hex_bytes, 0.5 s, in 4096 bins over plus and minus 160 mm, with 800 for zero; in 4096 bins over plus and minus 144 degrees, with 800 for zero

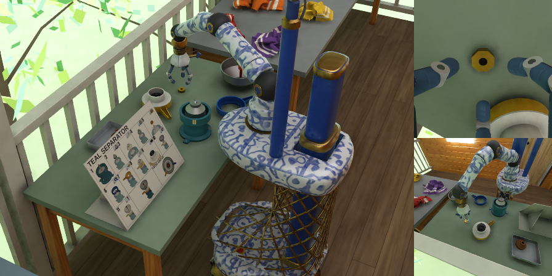R -116 1433 2166, 2 100 0, -18 1 -98, 60, tips 0 -37 147, 33 19 146, -33 19 146. Base. Camera 2242, 0 64 77, 100 -1 0

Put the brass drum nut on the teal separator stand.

7F080895580080080093E800800800800800800800800800800800800
